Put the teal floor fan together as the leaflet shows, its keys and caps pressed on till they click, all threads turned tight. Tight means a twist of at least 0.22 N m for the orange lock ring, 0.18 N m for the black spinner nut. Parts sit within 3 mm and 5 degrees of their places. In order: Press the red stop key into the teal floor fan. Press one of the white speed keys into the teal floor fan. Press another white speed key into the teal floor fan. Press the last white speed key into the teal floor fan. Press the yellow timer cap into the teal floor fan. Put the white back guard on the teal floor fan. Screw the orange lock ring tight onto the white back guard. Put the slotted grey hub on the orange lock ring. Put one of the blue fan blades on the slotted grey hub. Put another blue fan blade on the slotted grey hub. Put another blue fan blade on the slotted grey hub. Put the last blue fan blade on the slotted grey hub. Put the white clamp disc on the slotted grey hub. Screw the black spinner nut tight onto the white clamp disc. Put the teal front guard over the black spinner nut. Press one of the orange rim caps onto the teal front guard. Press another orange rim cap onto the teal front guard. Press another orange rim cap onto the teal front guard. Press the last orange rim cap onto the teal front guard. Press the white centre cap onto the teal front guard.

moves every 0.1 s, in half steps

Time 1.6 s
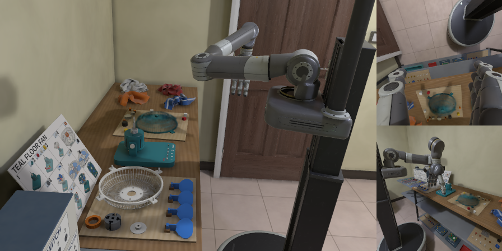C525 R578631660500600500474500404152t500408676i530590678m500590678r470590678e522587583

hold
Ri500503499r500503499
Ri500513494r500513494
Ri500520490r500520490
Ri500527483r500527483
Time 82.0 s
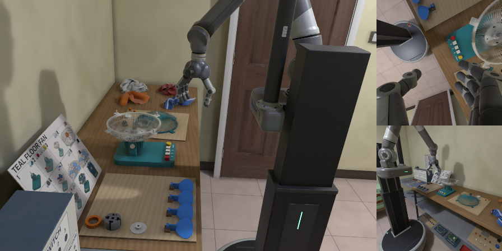C525 R515624584500600500413500549085t500445676i530553678m500553679r470553678e582485565

R500500498 B504501539
B505501547
B506501553
B507501558
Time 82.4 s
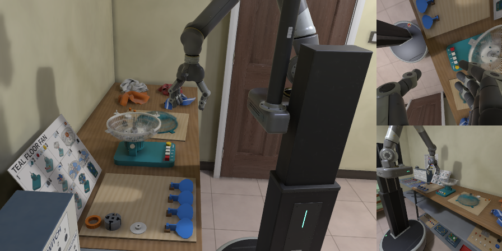C525 R508624570500600500406500535085t500445676i530553678m500553679r470553678e577485562

R500500500 B508501564
B508501569
B508501572
R501500498 B508501575
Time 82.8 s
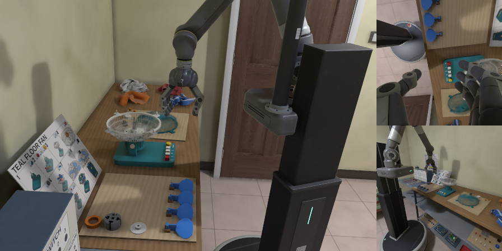C525 R501624549500600500401500514085t500445676i530553678m500553679r470553678e570485557

B509501578
R500498500500498500500 B509501580
B509501580
B509501580
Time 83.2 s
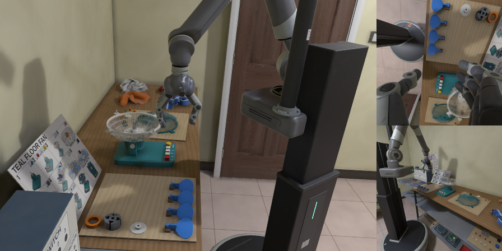C525 R498624524500600500401500489085t500445676i530553678m500553679r470553678e564485549

B509501579
B509501577
B508501574
B508501571
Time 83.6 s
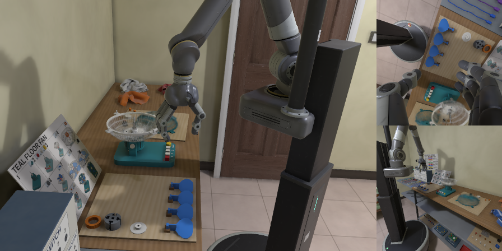C525 R502624500500600500406500465085t500445676i530553678m500553679r470553678e560485540

B507501566
B506501561
B506501555
R501500502 B506501549
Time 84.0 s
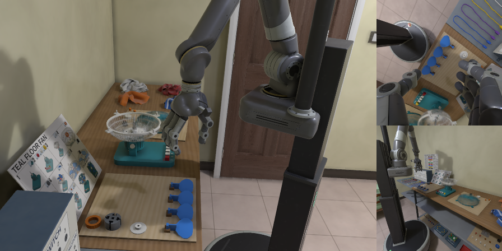C525 R509624482500600500415500448085t500445676i530553678m500553679r470553678e558485532

B505501542
B503501535
B502501527
B502501520
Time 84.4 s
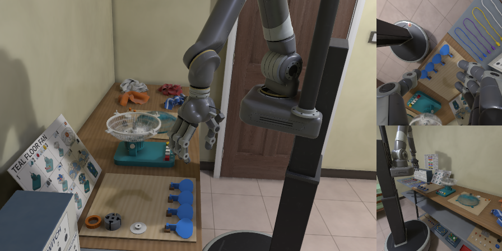C525 R514624472500600500421500439085t500445676i530553678m500553679r470553678e558485527

R498500501500502500500 B501501511
R497500504
hold
hold
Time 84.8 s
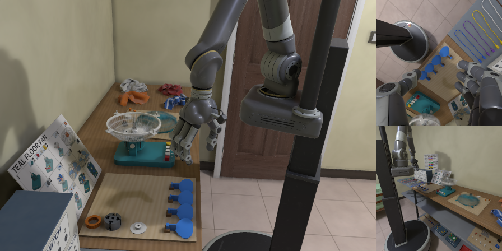C525 R515624471500600500422500438085t500445676i530553678m500553679r470553678e558485526

hold
R487510500500496500500 B500500500
R469522499500492500500
R451536499500486500500
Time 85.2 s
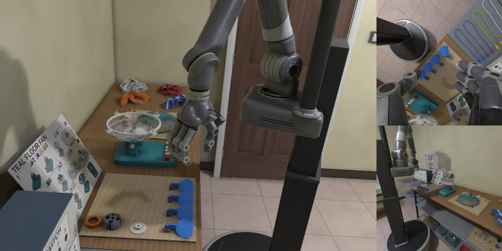C525 R512626471500600500423500436085t500445676i530553678m500553679r470553678e554486525

R436546499500482500500
R422556499500478500500
R411564497498474501500
R406566497498474501500
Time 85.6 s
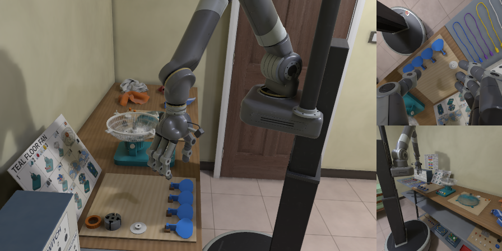C525 R495638470501600500436501424085t500445676i530553678m500553679r470553678e538497521

R407566499499474503500
R407566499499474503500
R406568497499474503500
R406568497499472503500
